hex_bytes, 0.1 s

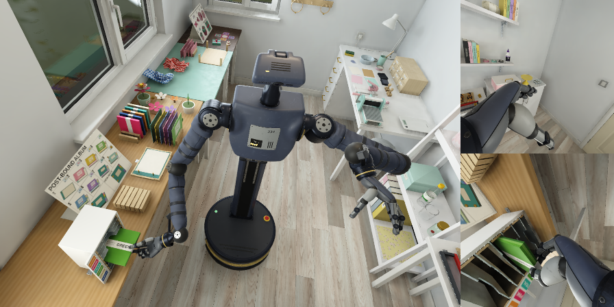R -351 1154 460, -91 -25 -34, -28 96 4, 10, tips 15 34 124, 24 60 125, 7 58 125, -10 42 56, -22 42 51. L 482 667 365, -31 58 -75, -84 20 50, 96, tips 15 12 123, 21 -106 124, 4 -106 125, -13 -107 122, -28 -104 102. Base. Camera 1263, 6 74 68, 100 -8 0

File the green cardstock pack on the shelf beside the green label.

84F83488C800800800FFF800800800800800800800800800800800800800800800800800800800800800000800800800800800800800800800800800800800800800800800800
